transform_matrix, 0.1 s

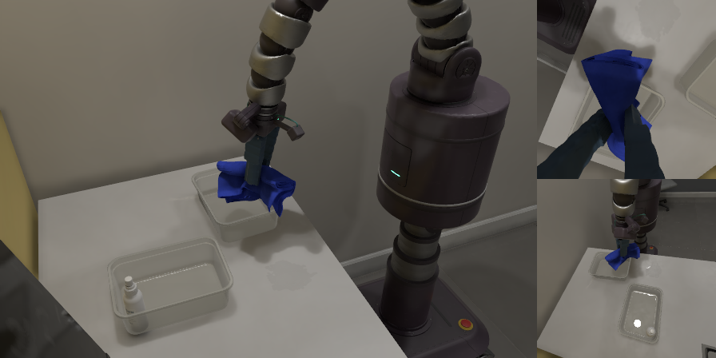R 531 6 168, 10 -13 -99, 76 65 0, 19. Camera 836 926 835, -29 -77 -57, -93 36 -2
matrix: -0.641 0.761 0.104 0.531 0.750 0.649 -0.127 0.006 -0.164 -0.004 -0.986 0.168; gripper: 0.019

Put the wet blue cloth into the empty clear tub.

matrix: -0.516 0.853 0.078 0.538 0.840 0.522 -0.150 -0.016 -0.169 -0.012 -0.986 0.167; gripper: 0.000
